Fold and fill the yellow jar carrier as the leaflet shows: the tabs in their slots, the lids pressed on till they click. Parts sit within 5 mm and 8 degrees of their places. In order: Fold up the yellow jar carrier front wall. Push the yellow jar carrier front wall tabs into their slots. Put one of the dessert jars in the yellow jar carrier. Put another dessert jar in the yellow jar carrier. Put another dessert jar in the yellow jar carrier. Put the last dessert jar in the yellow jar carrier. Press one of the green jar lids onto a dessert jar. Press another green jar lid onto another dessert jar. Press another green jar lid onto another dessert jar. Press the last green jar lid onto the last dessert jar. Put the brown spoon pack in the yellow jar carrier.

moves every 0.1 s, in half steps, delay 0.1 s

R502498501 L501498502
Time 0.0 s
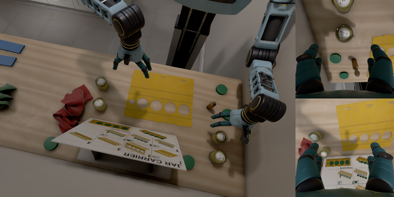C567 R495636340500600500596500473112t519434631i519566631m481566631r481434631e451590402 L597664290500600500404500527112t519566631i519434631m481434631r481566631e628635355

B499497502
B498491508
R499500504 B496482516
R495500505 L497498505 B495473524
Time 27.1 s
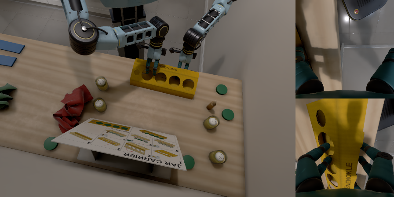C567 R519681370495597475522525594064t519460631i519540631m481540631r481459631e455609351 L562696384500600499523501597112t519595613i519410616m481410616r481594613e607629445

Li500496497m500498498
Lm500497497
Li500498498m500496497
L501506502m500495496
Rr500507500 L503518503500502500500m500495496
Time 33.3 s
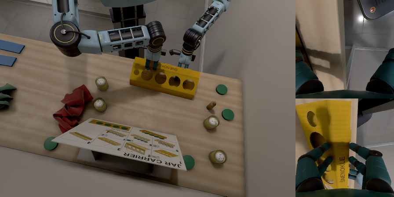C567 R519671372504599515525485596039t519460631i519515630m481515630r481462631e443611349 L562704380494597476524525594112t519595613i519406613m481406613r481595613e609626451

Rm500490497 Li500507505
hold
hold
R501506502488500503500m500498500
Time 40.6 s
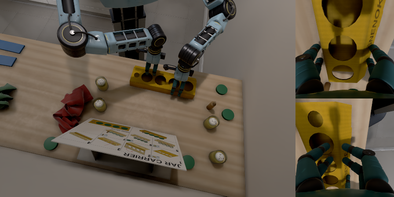C567 R519681371500600500524500597025t519460631i519501627m481501627r481463631e447611349 L551686350499600495522506597106t519559631i519438631m481438631r481561631e596632416

Lt500494500i500503501m500504501
Lt500497501i500505502m500506502
hold
Li500504502m500505502r500498501
Lt500497500i500503501m500504501r500496500
Lr500495500
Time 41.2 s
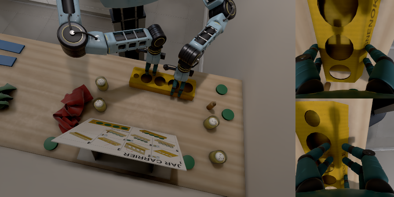C567 R519681371500600500524500597025t519460631i519501627m481501627r481463631e447611349 L551686350498600494522506597101t519553631i519436631m481436630r481554632e596632416

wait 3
Lt500483500r500486501
Lt500480500
Lt500483500r500488501
Lt500491500i500506502m500506502r500495500
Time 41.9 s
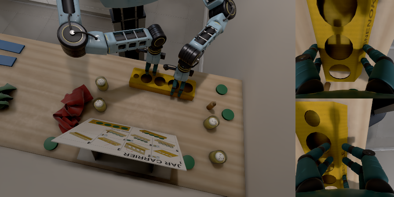C567 R519681371500600500524500597025t519460631i519501627m481501627r481463631e447611349 L551686350498600495522506597093t519544631i519435630m481435630r481547632e596632416

Lt500494500i500506502
hold
Lm500506502r500496500
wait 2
Lt500484500r500484499
Lt500483499r500483499
Lt500485499m500507502r500486499
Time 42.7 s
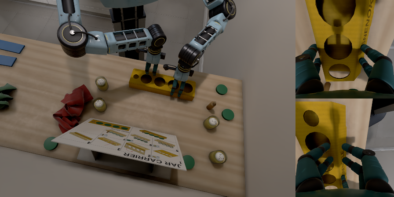C567 R519681371500600500524500597025t519460631i519501627m481501627r481463631e447611349 L551686350498600495522506597090t519541631i519434630m481435630r481542632e596632416

Lt500489499i500510503m500510503r500492500
Lr500494500
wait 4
Lt500483499r500483499
Lt500482499
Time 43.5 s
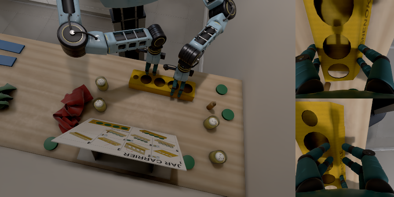C567 R519681371500600500524500597025t519460631i519501627m481501627r481463631e447611349 L551686350499600495522505597088t519537631i519432629m481432629r481538632e596632415

hold
Li500514505m500514505r500488499
Lt500486498i500515505m500515505
Li500516505
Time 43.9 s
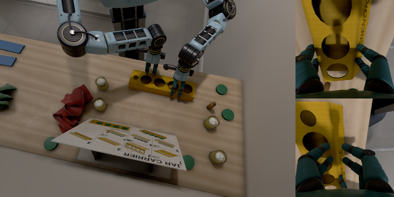C567 R519681371500600500524500597025t519460631i519501627m481501627r481463631e447611349 L551686350499600495522505597087t519533632i519430628m481430628r481534632e596632415

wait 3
R497508503500498500500
R497516505500496500500
R497520503
R498516501
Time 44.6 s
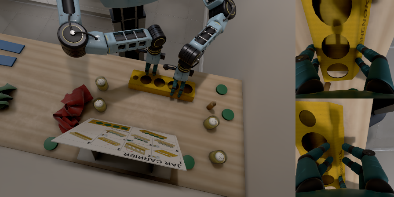C567 R519682371500600500523500597025t519460631i519501627m481501627r481463631e447611350 L551686350499600495522505597087t519533632i519430628m481430628r481534632e596632415

R498510501
hold
hold
hold
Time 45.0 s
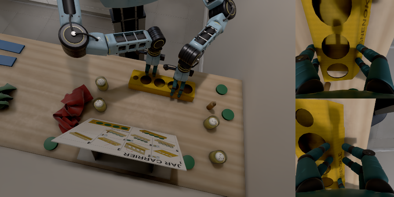C567 R519684371500600500522500598025t519460631i519501627m481501627r481463630e447612350 L551686350499600495522505597087t519533632i519430628m481430628r481534632e596632415

Lt500503500i500499500m500499500r500506500
Lt500525499i500499500m500499500r500515500
Lt500525499i500501500m500501500r500513500
Lt500526496i500501500m500501500r500512500
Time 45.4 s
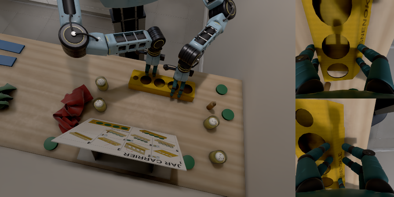C567 R519684371500600500522500598025t519460631i519501627m481501627r481463630e447612350 L551686350499600495522505597095t519540633i519429628m481429628r481539633e596632415

Lt500516497
Lt500511498r500505500
Lt500508499r500504501
Lt500504500r500504501
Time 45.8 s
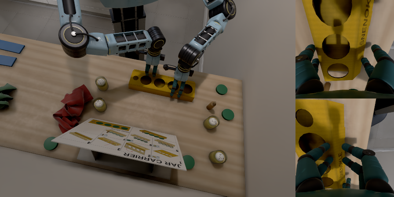C567 R519684371500600500522500598025t519460631i519501627m481501627r481463630e447612350 L551687350499600494522506597112t519568629i519429628m481429628r481550633e596632416

Lt500501500r500504501
Lr500505500
Lr500506499
Lr500507499
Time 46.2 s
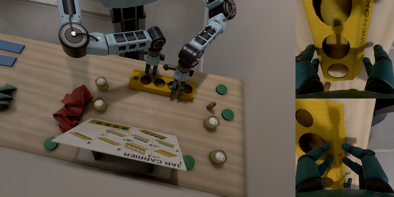C567 R519684371500600500522500598025t519460631i519501627m481501627r481463630e447612350 L551687350498600494522506597112t519571629i519429628m481429628r481556634e596632416

Lr500506499
Lr500506499
L498502499498500501500r500505499
L497504495496500501500
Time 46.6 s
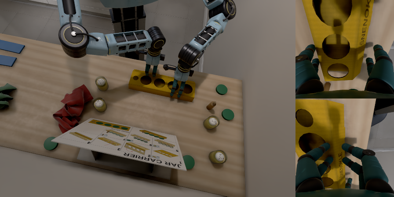C567 R519684371500600500522500598025t519460631i519501627m481501627r481463630e447612350 L551687350498600494522506597112t519571629i519429628m481429628r481563632e596632416

R496500501 L495508491494498502500
R496498501 L495508489494498500500t500499500
L495506491t500498500r500501499
Lt500498501
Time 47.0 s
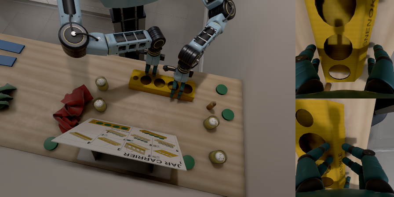C567 R519684371500600500522500598025t519460631i519501627m481501627r481463630e447612350 L551688349498600492521508597112t519571629i519430628m481430628r481567632e596632416

L498500499498500501500t500498501
R499500502
hold
hold
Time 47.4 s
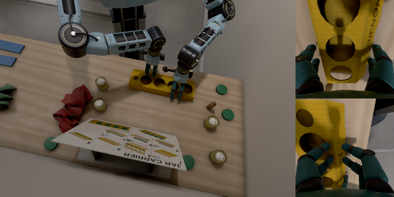C567 R519684371500600500522500598025t519460631i519501627m481501627r481463630e447612350 L551688348498600490521510597112t519568630i519430628m481430628r481568631e596632416

Lt500496501i500506504m500506504r500498500
Lt500491501i500511504m500512504
Li500509503m500510503r500498500
Lt500495500r500497500
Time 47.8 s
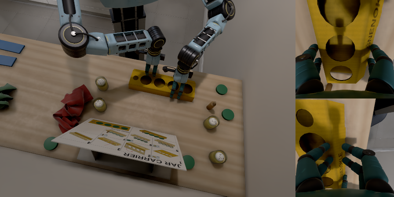C567 R519684371500600500522500598025t519460631i519501627m481501627r481463630e447612350 L551688348498600490521510597110t519562631i519436631m481437631r481566631e596632416

Lt500495500i500504500m500505500r500496500
Lt500493500i500503499r500496500
Lt500492500m500505500r500495500
Li500504499m500507500
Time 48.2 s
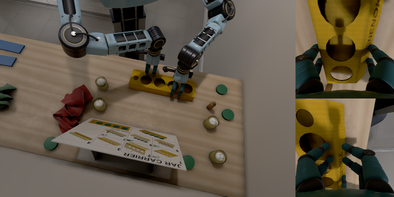C567 R519684371500600500522500598025t519460631i519501627m481501627r481464630e447612350 L551688348498600491521510597103t519558630i519439630m481440630r481562631e596632416

Lt499494502i500508500m500509501r500498500
Lt499497503i500512501
hold
hold
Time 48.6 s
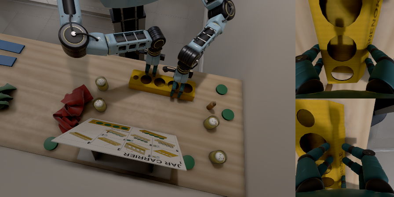C567 R519684371500600500522500598025t519460631i519501627m481501627r481464631e447612350 L551688348498600491521510597099t518558631i519443630m481443630r481560631e596632416

hold
Lt501501499i500507503r500498501
R498496501 Lt502501498i500510504
R500488500500498500500 Lt502500498r500497501
R501482498500496500500 Lt501498499i500512503m500505500r500494501
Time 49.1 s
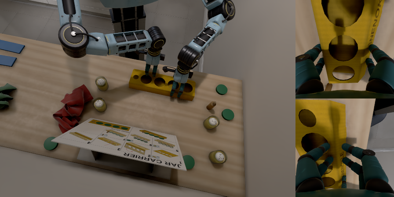C567 R519684371500600500522500598025t519460631i519501627m481501627r481463631e447612350 L551688348498600491521509597099t519561630i519446632m481445631r481561631e596632415

R501482496 Lt500496501i500513502m500505500r500492502
R499486496 Lt499494503i500512501m500506500r500490503
hold
Lt499498502i500500498r500497501
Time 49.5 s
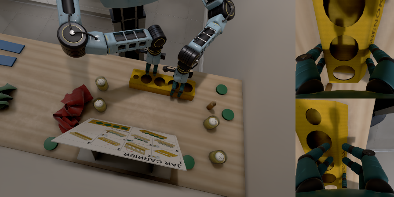C567 R519681370500600500520500598025t519460631i519501627m481501627r481463631e447611349 L551688348498600491521509597097t519560630i519447632m481447630r481561631e596632416

R498498501 Lt498497502i500499497r500495501
Lt498495502i500498497r500493501
Lt498493502i500500498r500491501
Lt499492501i500502500r500491501
Lt500491501i500505502r500490501
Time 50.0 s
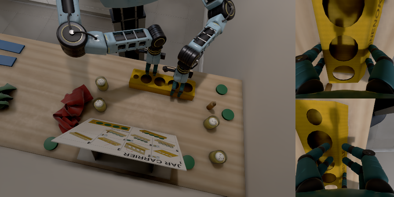C567 R519681370500600500520500598025t519460631i519501627m481501627r481463631e447610349 L550688348498600491521509597099t518560631i519445629m481446630r481560631e596632415

R500500500
R499500498
Lt501502500i500505503r500502501
Lt502503500i500508504r500500502
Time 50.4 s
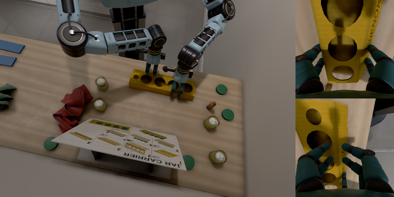C567 R519681370500600500520500598025t519460631i519501627m481501627r481463631e447611349 L551688348498600491521509597097t518558631i519444630m481444630r481557630e596632415

Lt502503500i500510504
Li500511503r500497503
Lt501497501i500511501r500495503
Lt499494500i500506499r500492502
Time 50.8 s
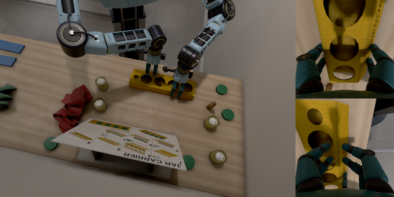C567 R519681370500600500520500598025t519460631i519501627m481501627r481463631e447610349 L550688348498600491521509597098t520562631i519448633m481448630r481562631e596632415

Lt499486500i500501498r500494500
Li500498497r500495500
L498502501t499490501i500499497m500506501
Lt499493501m500508501
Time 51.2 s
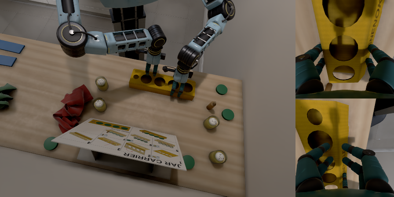C567 R519681370500600500520500598025t519460631i519501627m481501627r481463631e447611349 L551688348498600491521509597096t519557630i519445631m481446630r481560631e596632415

Li500505500m500509501
Lt500494501i500507503r500497500
hold
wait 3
R495506503
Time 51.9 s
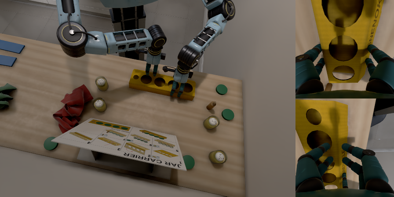C567 R519681370500600500520500598025t519460631i519501627m481501627r481463631e447610349 L551688348498600491521509597096t519557629i519445631m481446630r481560630e596632415

R493510506
R494512508
R497510505
hold
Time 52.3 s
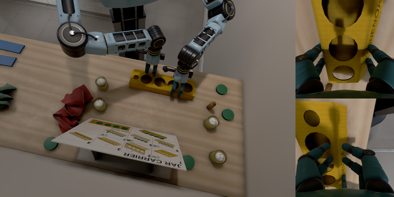C567 R518682370500600500520500598025t519460631i519501627m481501627r481463631e446611350 L551688348498600491521509597096t519557629i519445631m481446630r481560630e596632415

hold
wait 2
Lt500511500i500503501m500499500r500507499
Lt500516496i500504501m500499500r500512496
Lt500520493i500506501m500501500r500515494
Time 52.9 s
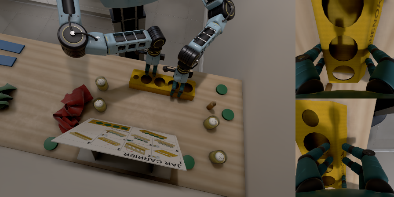C567 R518683371500600500520500598025t519460631i519501627m481501627r481463631e447612350 L550688348498600491521509597098t519560630i519446631m481446630r481561630e596632415

Lt500521489i500506501m500501500r500515493
Lt500514494r500508497
Lt500505498
Lt500498501i500503501
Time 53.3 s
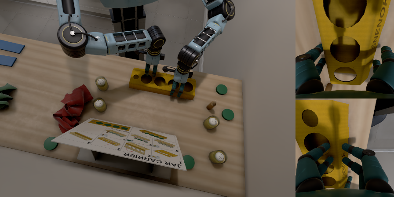C567 R518683371500600500520500598025t519460631i519501627m481501627r481464630e447611350 L550688348498600490521510597112t519586620i519449631m481446630r481578624e596632416

Lt500497502i500501501r500499501
Li500499500
Li500498500
Li500498499
hold
Lt500499500i500500499
Lt500497502
Lt500496502i500497501m500501502
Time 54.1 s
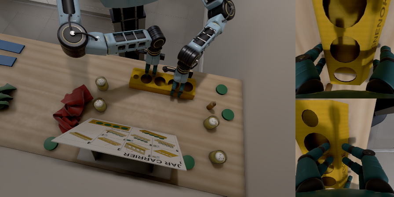C567 R518683371500600500520500598025t519460631i519501627m481501627r481464630e447611350 L550688348498600490521510597112t519583622i519447631m481446630r481577625e596632416

Lt500497503i500498502m500501503
Lt500498501i500498501m500500502
Lt500498501i500496500m500497501
Li500494499m500495500
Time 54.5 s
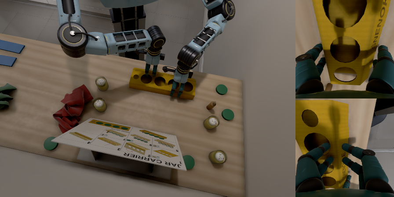C567 R518683371500600500520500598025t519460631i519501627m481501627r481464630e447611350 L550688348498600490521510597112t519579625i519444632m481446632r481577625e596632416

Lm500494500r500501501
Li500495500m500494500
Li500495499m500494499
Li500495499m500493499
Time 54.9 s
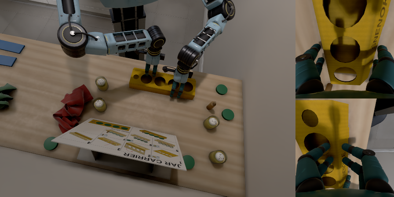C567 R518683371500600500520500598025t519460631i519501627m481501627r481464630e447611350 L550688348498600490521510597112t519578625i519438631m481439632r481579625e596632416

Li500495499m500494499r500499500
hold
Lm500498499
hold
hold
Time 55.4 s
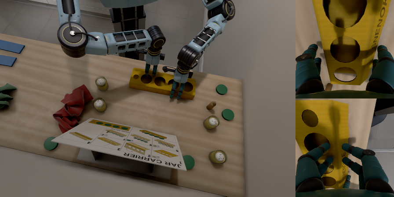C567 R518683371500600500520500598025t519460631i519501627m481501627r481464630e447611350 L550688348498600490521510597112t519578625i519432630m481432630r481578626e596632416

L501498510496498501500
L503498518494496502500
L503502518492496502500
L501508512492498502500
hold
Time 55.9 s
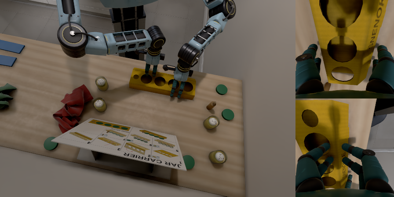C567 R518683371500600500520500598025t519460631i519501627m481501627r481464630e447611350 L551688350497599488520513597112t519578625i519432630m481432630r481578626e597632418

hold
hold
L498500501
hold
hold
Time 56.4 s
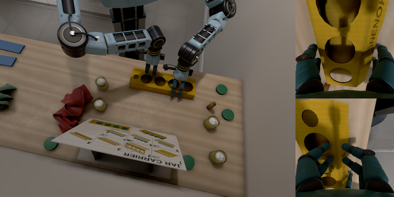C567 R518683371500600500520500598025t519460631i519501627m481501627r481464630e447611350 L551689350497599485519515597112t519578625i519432630m481432630r481578626e598633420

Lt500496502i500502499m500504500r500496502
Li500502499
Li500503500m500504500
Li500506501m500506501
Li500507502m500507501
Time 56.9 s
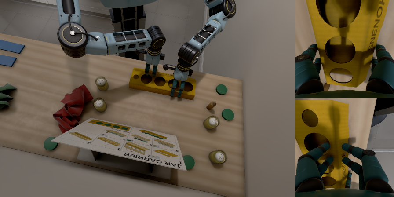C567 R518683371500600500520500598025t519460631i519501627m481501627r481464630e447611350 L551689350497599485519515597112t519574627i519434630m481436630r481574627e598633420

Li500507501m500507501
Li500507501m500507501
Lt499499501i500506500m500508500r500498501
Lt499498502i500506500m500508501r500497502
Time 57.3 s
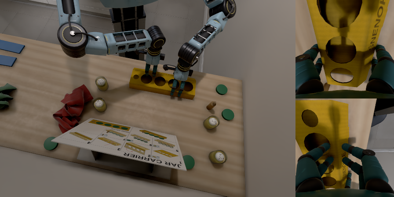C567 R518683371500600500520500598025t519460631i519501627m481501627r481464630e447611350 L551689350497599486519515597112t519574627i519440631m481441631r481575627e598633420

Lt499496502i500507500m500509500r500495503
Lt499495503i500508501m500511501r500494504
Li500510501m500511501r500493504
hold
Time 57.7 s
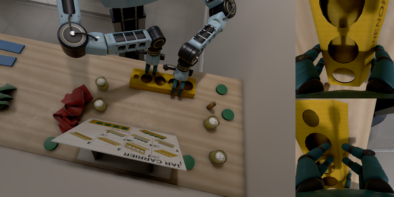C567 R518683370500600500520500598025t519460631i519501627m481501627r481464630e447612350 L551689350497599486519515597112t518573628i519445631m481446631r481574628e598633420

hold
hold
hold
R498494507500498500500
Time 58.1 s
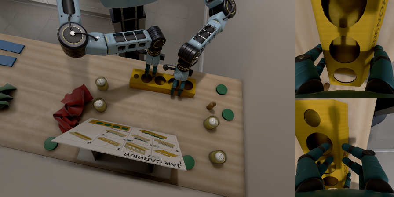C567 R518683370500600500520500598025t519460631i519501627m481501627r481464631e447612350 L551689350497599486519515597108t518572629i519448631m481449631r481573629e598633420

R497490511500494500500
R497488513
R499488511500496500500
hold
